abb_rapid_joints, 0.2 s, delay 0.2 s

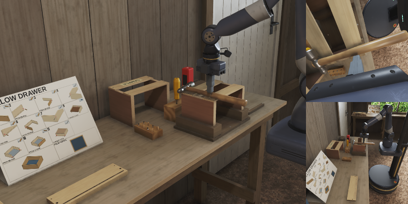R joints -23 22 96 0 62 114, 421 152 209, 1 0 -100, -100 1 -1, 0. Torso joints 512. Base. Camera -401 1343 714, 65 -67 -36, -73 -68 -3
MoveAbsJ [-23.0,21.7,96.2,-0.3,61.8,113.7], vmax, fine, tool0;
g_MoveTo 0.0;
Set_torso [512.3];
Set_base [0.0,0.0,0.0];

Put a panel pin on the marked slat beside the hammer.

MoveAbsJ [-22.9,22.1,96.2,-0.3,61.3,113.6], vmax, fine, tool0;
Set_base [0.0,0.1,0.0];
